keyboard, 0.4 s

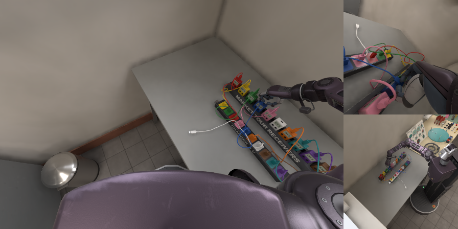R 425 535 333, -1 100 2, -75 -2 67, 3, tips 15 28 91, 15 51 91, 5 36 62, -8 34 55, -18 33 50. Base. Head 0 63. Camera 1433, 0 89 45, 100 0 0

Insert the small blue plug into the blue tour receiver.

> a4 r7 w3 x1
